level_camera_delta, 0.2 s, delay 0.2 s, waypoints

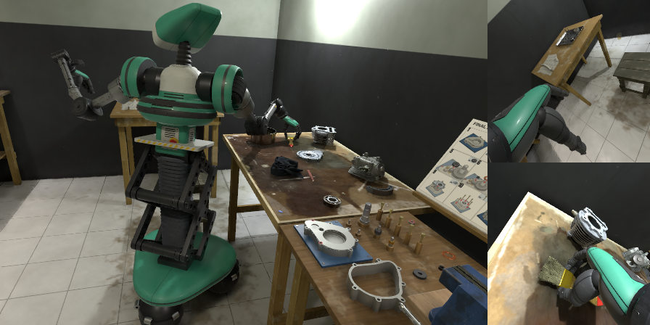R 320 558 1740, 5 100 0, 99 -5 -12, 37, tips 15 19 125, 21 71 125, 4 71 125, -12 65 121, -28 67 109. L -847 354 1665, 0 100 0, -27 0 -96, 96, tips 15 12 123, 21 -106 124, 4 -106 125, -13 -107 122, -28 -104 102. Base. Camera 581, 2 39 92, 100 -6 0

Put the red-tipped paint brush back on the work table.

R500501500500500499485t503540486i499477492m501486495r501496499l500500500 L500500500500500500500 B500500500
